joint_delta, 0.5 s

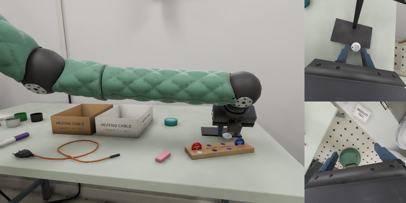R joints 48 52 -50 116 -111 104 -127, 682 -287 243, 0 0 -100, 0 -100 0, 110. L joints 51 14 -67 70 10 -85 89, 952 55 25, 51 39 -77, 60 -80 0, 38. Torso joints 766. Camera 385 -227 253, 64 74 -20, 75 -66 -3

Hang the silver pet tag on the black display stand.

L503496502483500512494500
